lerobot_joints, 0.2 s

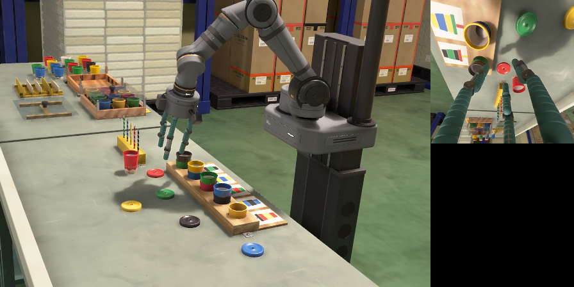R joints -62 79 31 107 -32 41 25, 501 -37 107, 8 -24 -97, 59 79 -15, 64. Torso joints 784. Base. Camera 1111 1427 706, -44 -83 -34, -89 44 6
{"j1.pos": -62.5, "j2.pos": 79.3, "j3.pos": 30.7, "j4.pos": 106.9, "j5.pos": -31.9, "j6.pos": 41.4, "j7.pos": 25.1, "grip.pos": 50, "t1.pos": 784.4, "forward.pos": 0.0, "left.pos": 0.0, "turn_left.pos": 0.0}

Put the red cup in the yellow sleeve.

{"j1.pos": -49.2, "j2.pos": 72.0, "j3.pos": 33.7, "j4.pos": 99.9, "j5.pos": -22.8, "j6.pos": 46.5, "j7.pos": 2.8, "grip.pos": 50, "t1.pos": 784.5, "forward.pos": 0.0, "left.pos": 0.2, "turn_left.pos": 0.0}
